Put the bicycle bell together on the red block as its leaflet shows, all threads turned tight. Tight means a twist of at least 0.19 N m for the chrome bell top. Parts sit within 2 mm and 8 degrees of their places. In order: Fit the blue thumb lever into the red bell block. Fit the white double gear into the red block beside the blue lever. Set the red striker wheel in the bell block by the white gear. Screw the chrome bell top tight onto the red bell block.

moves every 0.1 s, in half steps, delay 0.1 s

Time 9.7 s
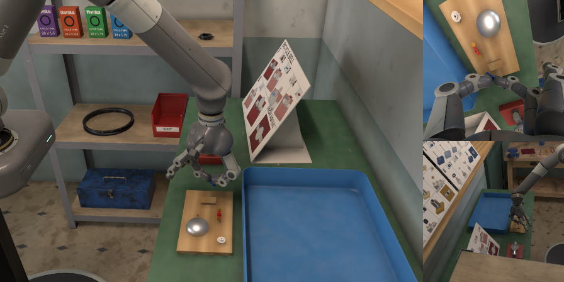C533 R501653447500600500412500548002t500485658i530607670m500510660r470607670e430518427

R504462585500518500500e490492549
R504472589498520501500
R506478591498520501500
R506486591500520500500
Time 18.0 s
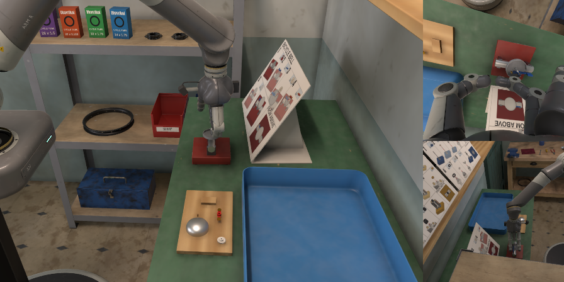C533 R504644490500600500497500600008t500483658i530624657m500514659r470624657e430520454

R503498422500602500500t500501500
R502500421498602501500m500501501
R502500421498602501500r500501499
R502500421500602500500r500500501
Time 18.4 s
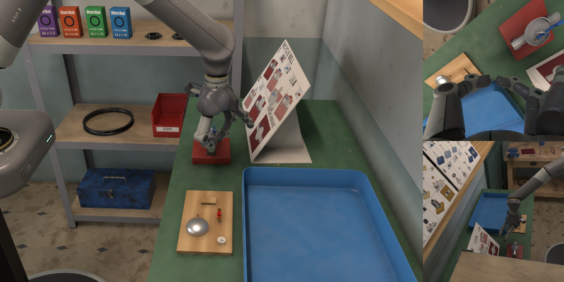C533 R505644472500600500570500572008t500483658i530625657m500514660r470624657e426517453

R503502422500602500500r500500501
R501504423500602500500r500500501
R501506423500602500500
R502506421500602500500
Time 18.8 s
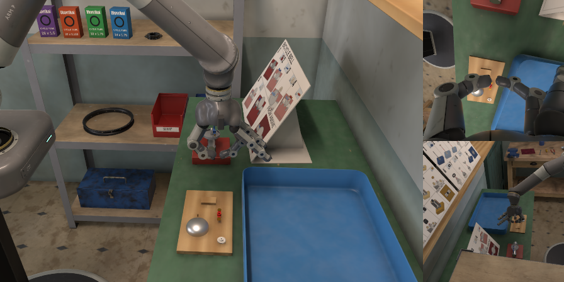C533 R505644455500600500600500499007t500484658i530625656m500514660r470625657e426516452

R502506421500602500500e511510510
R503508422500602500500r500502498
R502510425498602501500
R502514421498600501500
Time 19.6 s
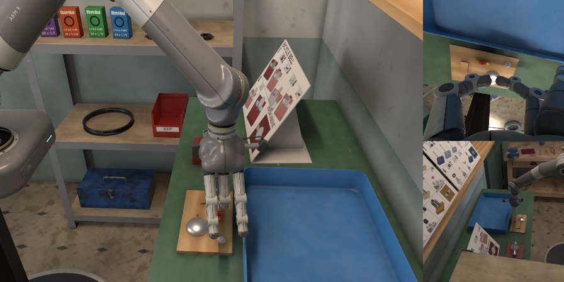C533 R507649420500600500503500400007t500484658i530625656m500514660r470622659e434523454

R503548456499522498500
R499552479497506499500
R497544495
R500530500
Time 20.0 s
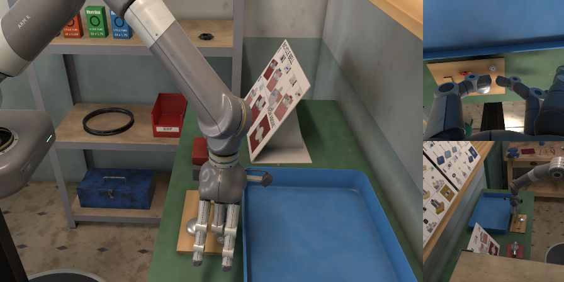C533 R507659410499600500481500402007t500484658i530625656m500514660r470622659e441530451

R500518500
R500508500
hold
hold
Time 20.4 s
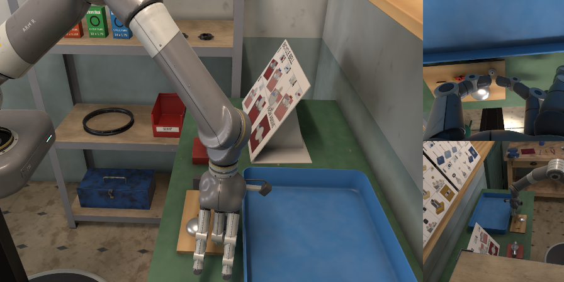C533 R507664410500600500482500402007t500484658i530625656m500514660r470622659e443532451

hold
R499508503
R499516503
R501518502
R501518502
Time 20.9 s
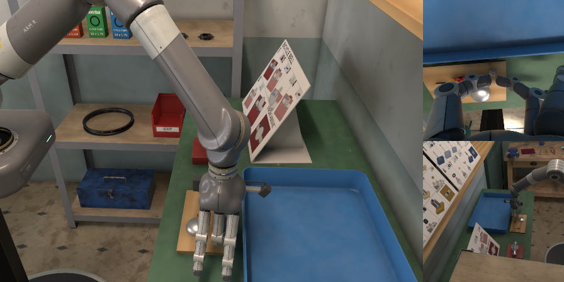C533 R507666410500600500482500402007t500484658i530625656m500514660r470622659e444533451

R498516501
R500514500
R500510500
R500506500
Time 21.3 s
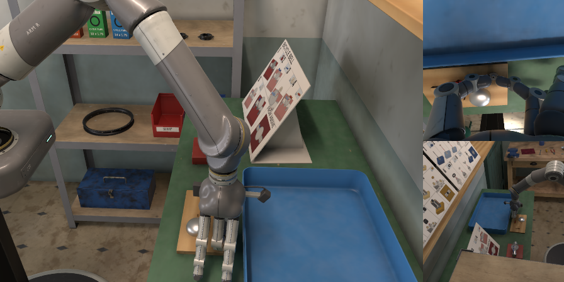C533 R507670411500600500482500402007t500484658i530625656m500514660r470622659e446535451

R499504498
hold
R500500500
Rt500504500m500496500r500502498
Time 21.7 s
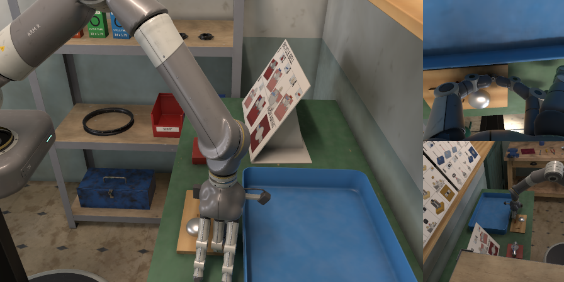C533 R507671410500600500482500402007t500484658i530625656m500514660r470622659e446535451

Rt500505500m500495500
Rm500495500
Rt500501500m500498500r500503497
Rt500501499i500498502m500497498r500502498
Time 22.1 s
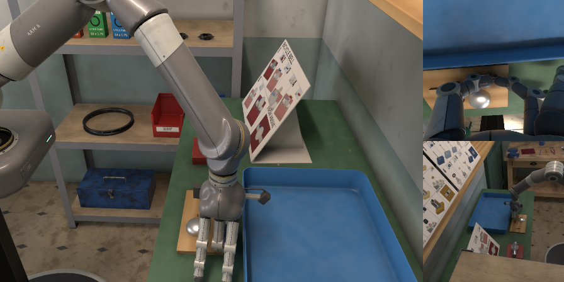C533 R507670410500600500482500402002t500487658i530625656m500512661r470621660e446535451

Rt500502498i500493506m500495497r500499501
Rr500495504
R500498500t500503498i500493506m500494497r500494505
R500494500i500492506r500494505
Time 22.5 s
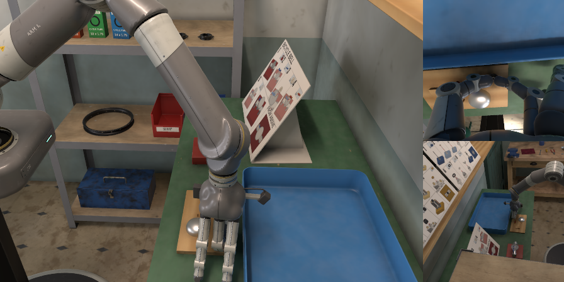C533 R507670410500600500482500402002t500486658i530620661m500511660r470619662e446535451

R500488500i500492506m500495497r500495504
R500484500i500493505
R500480500i500493504
R500478500
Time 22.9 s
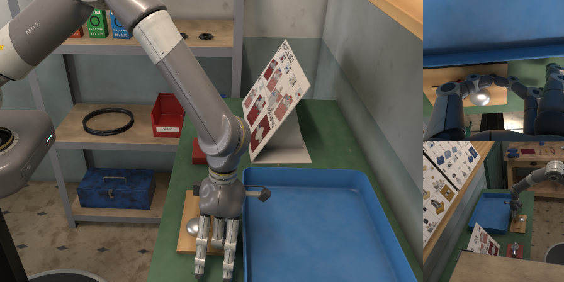C533 R507668410500600500482500402002t500486658i530612668m500511660r470612667e445534451

R500476500i500495503r500499501
R500476500i500494503
R500480500
R500486500
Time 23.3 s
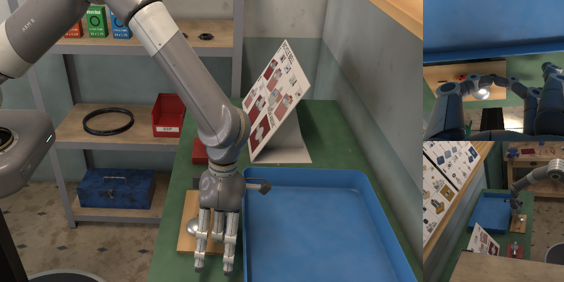C533 R507663410500600500482500402002t500486658i530605672m500511660r470611668e443531451

R500492500
hold
hold
hold
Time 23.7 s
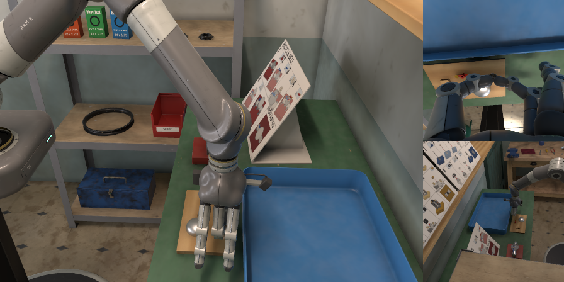C533 R507661410500600500482500402002t500486658i530601673m500511660r470611668e442530451

R498484501
R499464506500498500500
R499450524502486499500
R499446548500470500500
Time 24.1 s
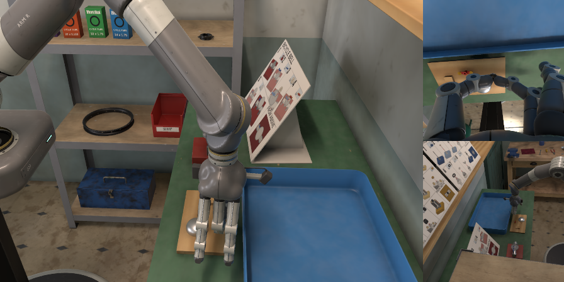C533 R507656412500600500484500401002t500486658i530601673m500511660r470611668e440528452

R499450574500450500500
R498458591501434502500
R496468599499424503500
R497474604498418501500
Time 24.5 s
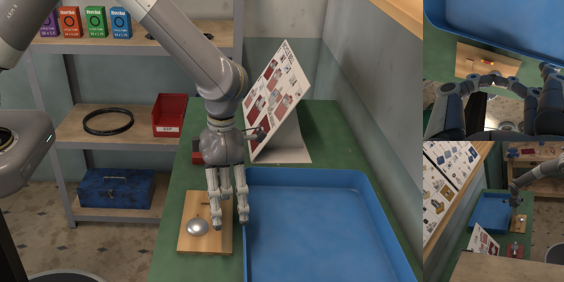C533 R507645429500600500526500403002t500486658i530601673m500511660r470611668e431520454

R497480604500414500500
R497484604501414502500
R499490603501414502500
R498492605501414502500
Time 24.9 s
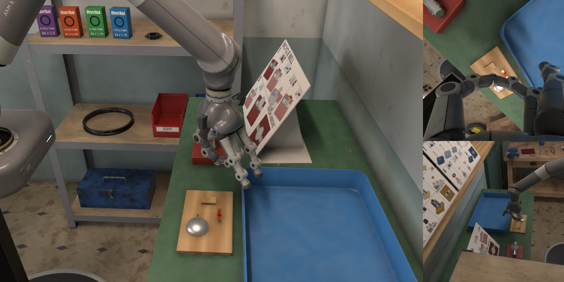C533 R506641452500600499580500441002t500486658i530601673m500511660r470611668e424516457

R498494605501414502500
R497496604501414502500
R497500604502414499500e502508522
R497504604502416499500
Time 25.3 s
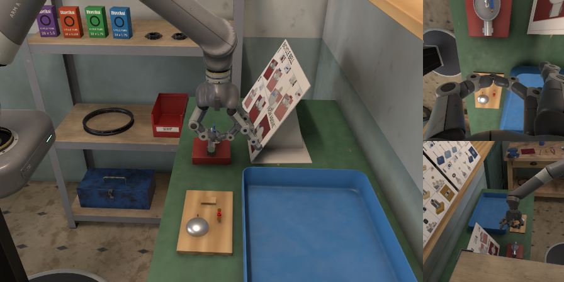C533 R505640476500600500600500505002t500486658i530601673m500511660r470611668e424517459

R496506602500422500500
R499508595500432500500
R498514579501446502500
R498518560502462499500
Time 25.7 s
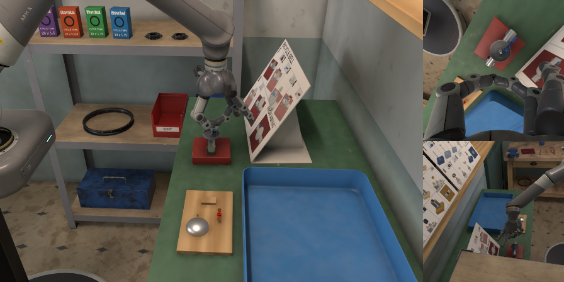C533 R504642498500600499581501558002t500486658i530601673m500511660r470611668e426520465

R497522537502480499500
R498520515
R499516503
R502510499
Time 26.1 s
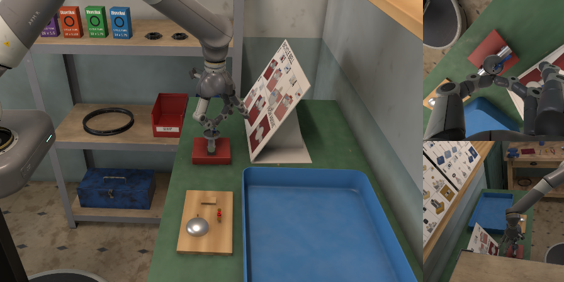C533 R503646505500600500573500569002t500486658i530601673m500511660r470611668e429524468

hold
hold
R499500498
hold
hold
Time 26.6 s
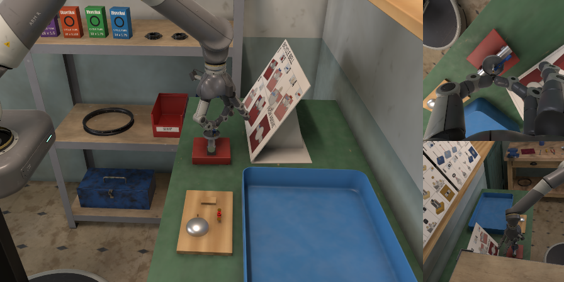C533 R504647504500600500573500568002t500486658i530601673m500511660r470611668e429524468

hold
R501508502
R501514502t500504497i500499501m500496498
R498516501
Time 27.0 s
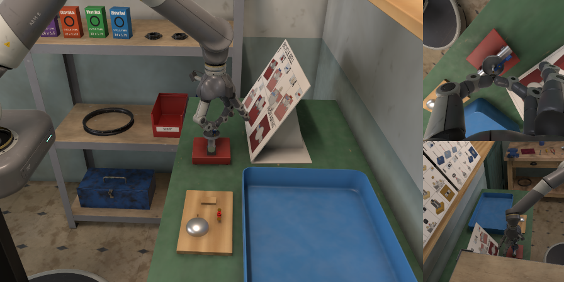C533 R504648505500600500573500568002t500486658i530601673m500511660r470611668e429524468

R498516501
R500512500
R502508499
R500506500
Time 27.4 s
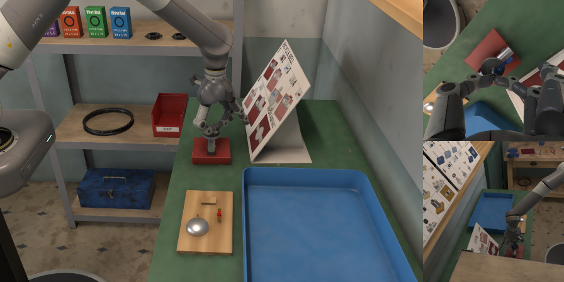C533 R504652505500600500573500568002t500487658i530600674m500511660r470611668e431526469

R498506501
R500506500
R500508500
R500508500
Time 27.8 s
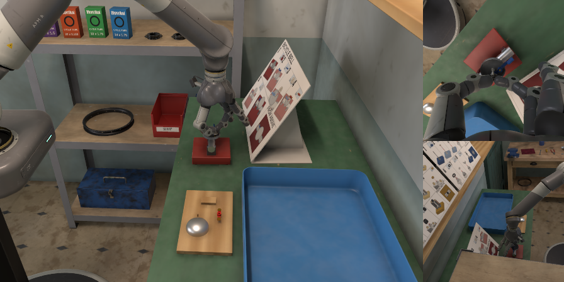C533 R504653505500600500573500568002t500487658i530600674m500512661r470611668e431526469

R500508500
R500506500
R500504500
hold
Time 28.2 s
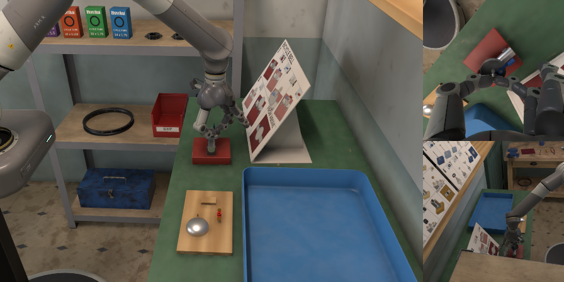C533 R504654505500600500573500568002t500487658i530600674m500511660r470611668e432527470

hold
hold
Rt500502499m500497499
Rt500501500m500499500
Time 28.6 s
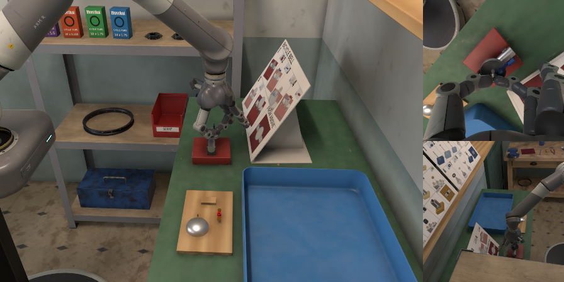C533 R504654505500600500573500568002t500487658i530600674m500511660r470611668e432527470

Rt500498500m500502500
R500500500t500497500m500503500
Rt500495500m500505500
R500498500i500510494m500504500r500506496
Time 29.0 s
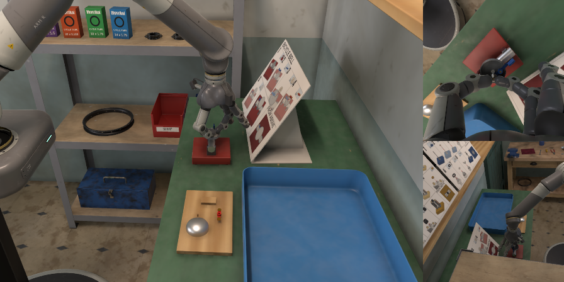C533 R504655505500600500573500568005t500485658i530600674m500513660r470611668e432527470

Ri500516490r500508494
Ri500516489r500510491
R500498500t500499500i500514489r500509492
R500494500i500510492r500505496
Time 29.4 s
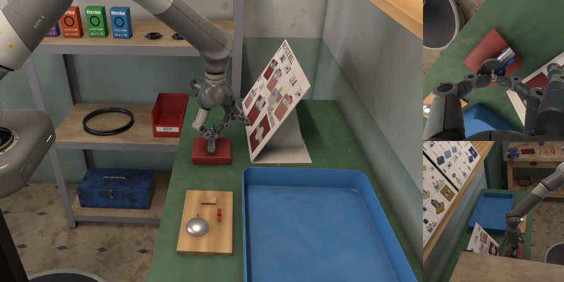C533 R504654505500600500573500568012t500482658i530615664m500516660r470618663e432527470

R500488500r500505496
R500480500i500504497r500505496
R501472490500496500500r500504496
R500466474500486500500r500503497
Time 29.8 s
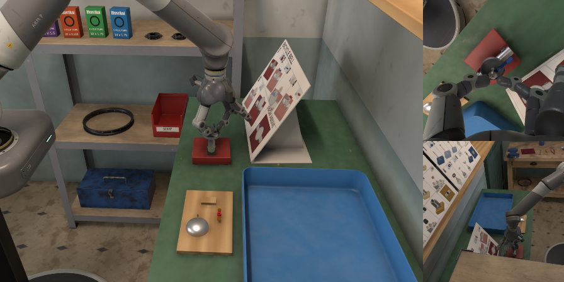C533 R504651505500600500573500569012t500481658i530624657m500517660r470622660e431526469

R500472448500474500500r500503497
R502482421500464500500r500505496
R501492405500456500500
R502496402500450500500r500503497
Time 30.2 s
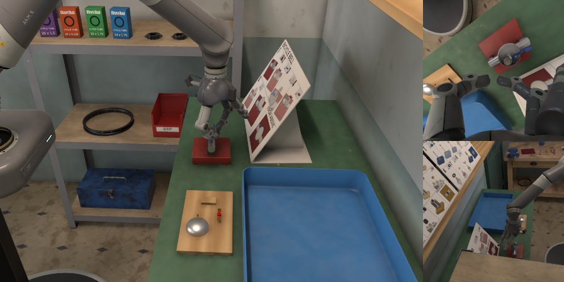C533 R504646491501600500555499584012t500481658i530625657m500517660r470623658e429521461

R502500402498448501500
R504504401498448501500
R502508402499446503500
R502508402500446500500
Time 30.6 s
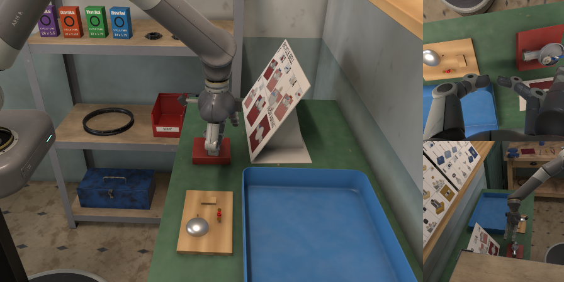C533 R505646469500600500517500599012t500481658i530625657m500517660r470625657e429517448

R502512402500446500500
R502516402498446501500
R501526405498450501500
R503532408500454500500e512512455
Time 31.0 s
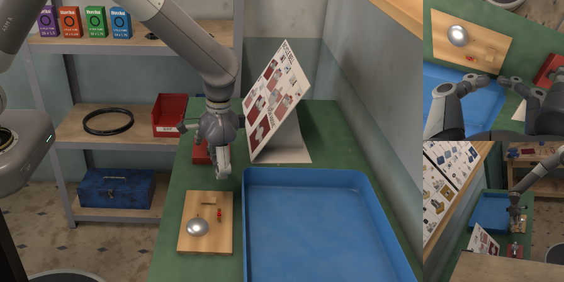C533 R506649447500600500475500597012t500481658i530625657m500517660r470625657e430517435

R501538423500462500500
R501544445500472500500
R501542468500482500500
R501534487
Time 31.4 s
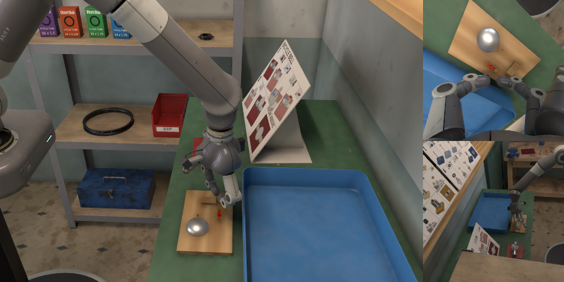C533 R506658432499600500450499587012t500481658i530625657m500517660r470625657e434521426

R499522498
R498512501
R500506500
hold
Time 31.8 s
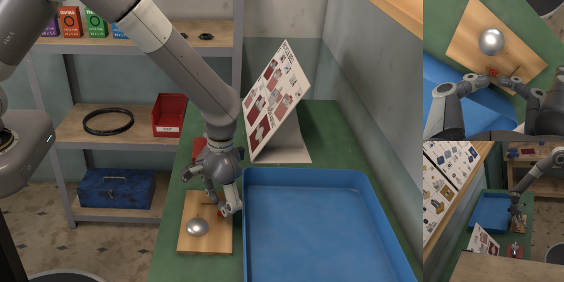C533 R506663431500600500449499586012t500481658i530625657m500517660r470625657e437524425

hold
hold
R500506500
R500514500
R498518501
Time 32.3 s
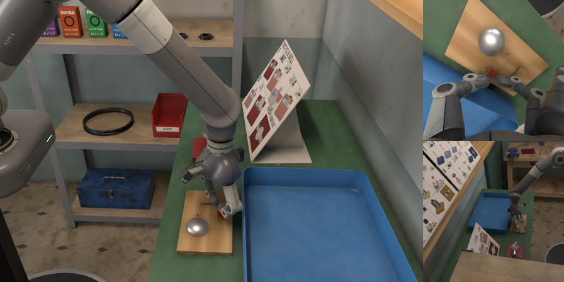C533 R506664431500600500449500586012t500481658i530625657m500517660r470625657e437524425

R498518501
R500516500
R500514500
R500510500
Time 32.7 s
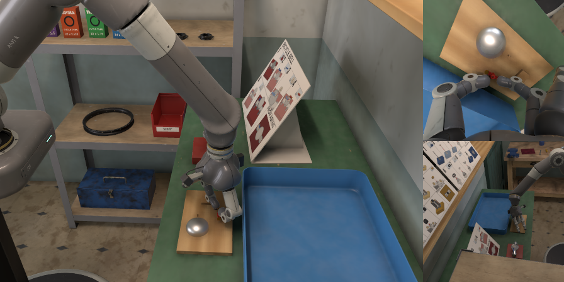C533 R506668431500600500449500586012t500481658i530625657m500517660r470625657e439526425

R500506500
R500504500
hold
hold
